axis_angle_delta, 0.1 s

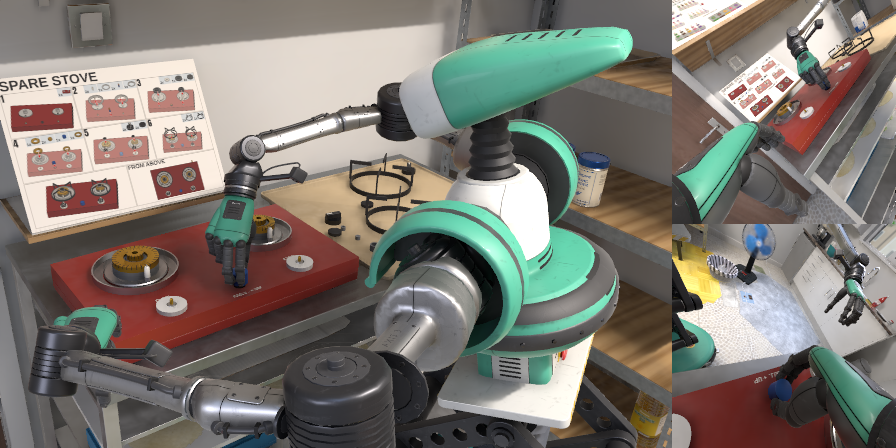R 490 39 88, 1 -1 -100, -30 95 -1, 24, tips 15 27 124, 23 66 125, 6 66 125, -10 42 56, -22 42 51. L 479 382 120, 23 -32 -92, -52 76 -39, 90, tips 15 6 125, 21 -99 126, 4 -99 125, -12 -100 122, -28 -99 104. Base. Camera -115 938 729, 38 -81 -44, -89 -44 5

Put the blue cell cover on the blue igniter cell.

right position: 0.0 0.0 -0.2; gripper: 1.0; thumb: 0.2 1.9 -0.6; index: -0.1 -1.1 -0.3; middle: -0.1 -1.0 -0.4; ring: 0.0 -0.1 0.1; little: 0.0 0.0 0.0
left position: 0.0 0.0 0.0; thumb: 0.0 0.0 0.0; index: 0.0 0.0 0.0; middle: 0.0 0.0 0.0; ring: 0.0 0.0 0.0; little: 0.0 -0.1 0.0
